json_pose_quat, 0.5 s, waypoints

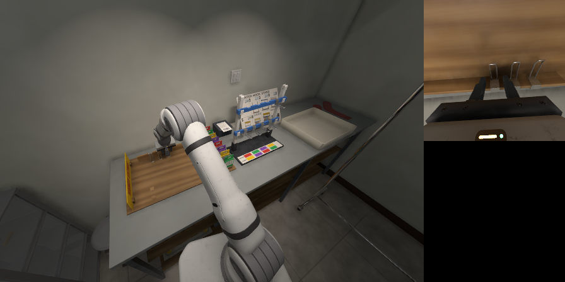R 702 252 63, 36 8 -93, -22 98 0, 39. Base. Head -14 41. Camera 5 129 715, 73 -18 -66, -24 -97 0
{"arm": {"position": [0.702, 0.252, 0.063], "rotation": [0.185, -0.107, 0.977, 0.021], "gripper": 0.039}, "base": [0.000, 0.000, 0.000], "head": [-0.247, 0.721]}

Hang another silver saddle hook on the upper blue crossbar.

{"arm": {"position": [0.715, 0.255, 0.031], "gripper": 0.030}, "head": [-0.248, 0.721]}
